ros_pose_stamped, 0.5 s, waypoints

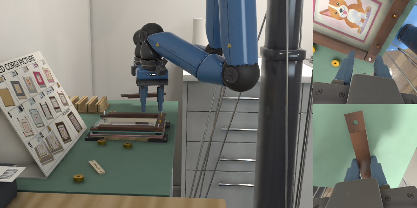R 350 -342 58, -1 0 -100, 29 -96 0, 25. L 282 59 101, 0 -1 -100, -98 -22 0, 42. Base. Camera 177 1348 418, 7 -97 -23, -100 -7 0
right_pose: {position: {x: 0.3503, y: -0.3424, z: 0.0578}, orientation: {x: 0.989, y: 0.147, z: -0.004, w: 0.000}}
right_gripper: {position: 0.0248}
left_pose: {position: {x: 0.2825, y: 0.0589, z: 0.1005}, orientation: {x: 0.780, y: -0.625, z: 0.003, w: 0.002}}
left_gripper: {position: 0.0418}
base: {forward: 0.0000, left: 0.0000, turn_left: 0.000}

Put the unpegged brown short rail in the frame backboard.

right_pose: {position: {x: 0.4003, y: -0.1890, z: 0.0797}, orientation: {x: 0.907, y: 0.420, z: 0.000, w: -0.003}}
right_gripper: {position: 0.0158}
left_pose: {position: {x: 0.3454, y: 0.2077, z: 0.0812}, orientation: {x: 0.926, y: -0.378, z: 0.001, w: 0.001}}
base: {forward: -0.0001, left: 0.0000, turn_left: 0.000}
